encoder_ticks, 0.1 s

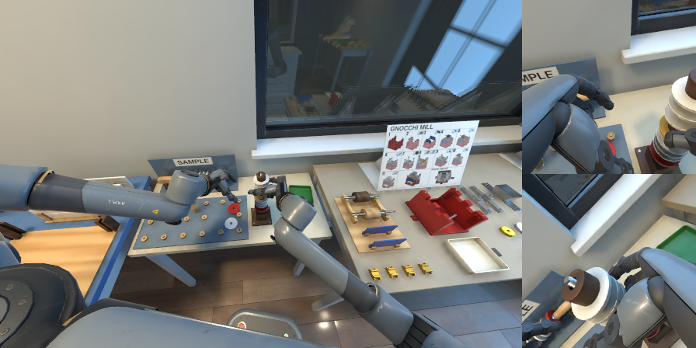R joints 13 23 -52 114 -6 -53 130, 526 75 211, 28 87 -41, 82 -43 -37, 52, tips 17 -2 123, 28 91 125, 6 44 77, -13 40 66. L joints 73 88 -111 134 6 -39 143, 502 172 208, 13 -48 -87, -93 -37 7, 49, tips 17 -1 123, 28 -91 125, 6 -44 75, -13 -40 67. Torso joints 728. Head 8 47. Camera 129 12 715, 67 10 -73, 15 -99 0
2196,2306,1462,3342,1977,1442,3526,52,17,-2,123,28,91,125,6,44,77,-13,40,66,2876,3053,783,3568,2120,1606,3672,49,17,-1,123,28,-91,125,6,-44,75,-13,-40,67,728,2145,2584

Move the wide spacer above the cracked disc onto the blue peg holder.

2183,2324,1470,3362,1984,1444,3519,50,17,1,123,27,91,125,6,44,75,-13,40,66,2876,3053,783,3568,2120,1605,3672,50,17,-1,123,27,-91,125,6,-44,75,-13,-40,67,728,2144,2584
